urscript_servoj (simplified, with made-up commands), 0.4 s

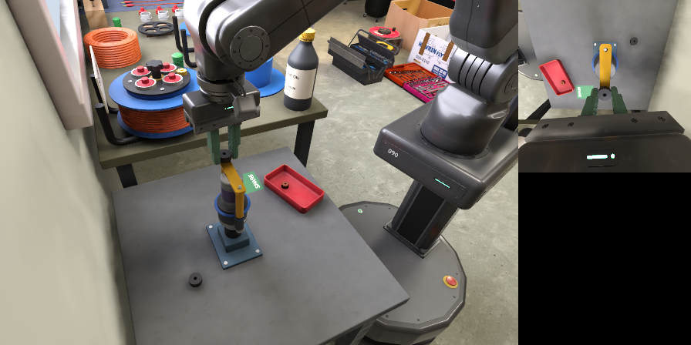R joints 12 44 75 0 61 -94, 589 -184 907, 0 0 -100, 99 -14 0, 23. Torso joints 429. Base. Camera 818 179 1265, -47 -55 -69, -78 62 4
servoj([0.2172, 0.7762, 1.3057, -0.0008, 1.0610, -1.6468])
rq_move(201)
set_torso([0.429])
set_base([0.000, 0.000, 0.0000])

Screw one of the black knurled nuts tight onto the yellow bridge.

servoj([0.2192, 0.7764, 1.3041, 0.0029, 1.0622, -0.7469])
rq_move(254)
set_base([0.000, 0.000, -0.0002])
